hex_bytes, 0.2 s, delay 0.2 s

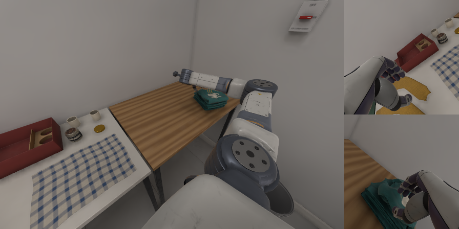R 182 370 728, 28 91 31, 61 -42 68, 32, tips 15 24 124, 21 70 125, 4 70 125, -13 71 121, -28 72 110. L -505 260 -26, -16 97 20, 60 26 -75, 41, tips 15 -18 124, 21 -75 126, 4 -75 125, -12 -75 121, -28 -77 109. Base. Head -52 40. Camera 526, 0 64 77, 100 0 0

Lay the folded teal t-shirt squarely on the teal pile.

7D67488877687CA829ACD800800800800800800800800800800800800800800800800800800800800800909800800800800800800800800800800800800800800800800800800800800
